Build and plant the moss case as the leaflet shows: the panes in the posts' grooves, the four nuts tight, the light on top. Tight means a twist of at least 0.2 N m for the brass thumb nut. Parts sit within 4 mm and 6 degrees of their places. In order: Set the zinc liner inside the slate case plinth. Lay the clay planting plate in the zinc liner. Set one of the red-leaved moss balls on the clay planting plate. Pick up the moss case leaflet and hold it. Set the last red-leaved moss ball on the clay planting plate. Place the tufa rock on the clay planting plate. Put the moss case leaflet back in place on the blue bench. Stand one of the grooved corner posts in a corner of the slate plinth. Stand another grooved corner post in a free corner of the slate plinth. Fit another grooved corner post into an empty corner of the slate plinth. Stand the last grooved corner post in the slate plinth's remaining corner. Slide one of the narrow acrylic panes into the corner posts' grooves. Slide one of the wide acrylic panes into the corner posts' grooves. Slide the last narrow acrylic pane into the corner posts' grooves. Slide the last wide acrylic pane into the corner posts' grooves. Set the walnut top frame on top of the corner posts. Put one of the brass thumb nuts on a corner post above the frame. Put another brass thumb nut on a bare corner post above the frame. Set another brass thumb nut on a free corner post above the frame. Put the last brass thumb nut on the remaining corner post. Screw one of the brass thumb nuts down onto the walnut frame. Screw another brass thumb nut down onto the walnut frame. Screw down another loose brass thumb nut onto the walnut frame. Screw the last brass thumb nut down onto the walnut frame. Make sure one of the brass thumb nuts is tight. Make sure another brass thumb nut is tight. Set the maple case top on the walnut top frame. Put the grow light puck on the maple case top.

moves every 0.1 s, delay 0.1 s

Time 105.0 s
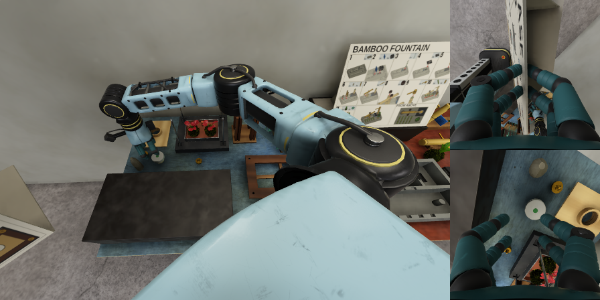C557 R430629335500600500456500590042t519471631i519529631m481529631r481471631e508563331 L356532238500600500435500576000t519504630i519490630m481491630r481505630e398512183 E459557

B524530500
B515518500
hold
hold
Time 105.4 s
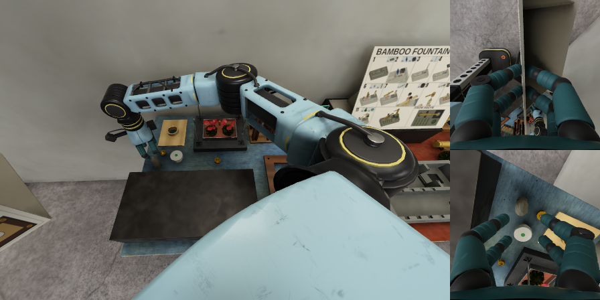C557 R433629335501600501456500590042t519471631i519529631m481529631r481471631e511562332 L358533238500600500435500576000t519504630i519490630m481491630r481505630e400512182 E459557

hold
hold
hold
hold
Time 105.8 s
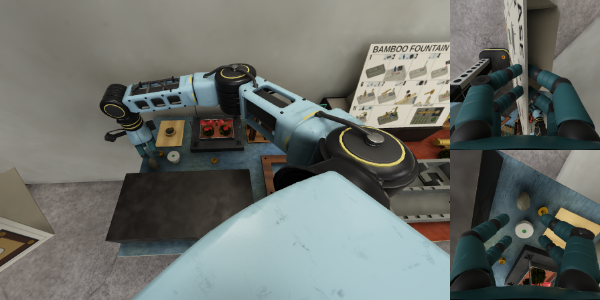C557 R430629335500600500456500590042t519471631i519529631m481529631r481471631e506562332 L356532238500600500435500576000t519504630i519490629m481491630r481506630e395512182 E459557

Lm500518490
hold
hold
hold
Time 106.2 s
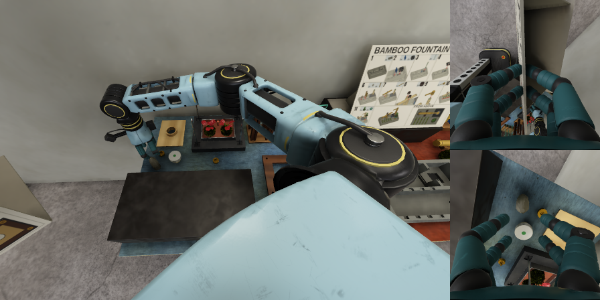C557 R431629335500600500456500590042t519471631i519529631m481529631r481471631e507562332 L356532238500600500435500576000t519504630i519490629m481491630r481505630e397512182 E459557

hold
hold
hold
R503511498
